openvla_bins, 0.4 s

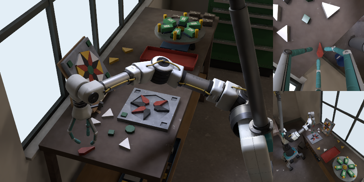R -220 211 1539, 2 79 61, -12 61 -78, 50, tips 0 -31 199, 27 16 200, -28 16 199. Base. Camera 1974, -1 -79 -61

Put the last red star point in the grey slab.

122 144 133 128 125 128 73 128 128 128 128 128 128 128 128 128 128 128 128
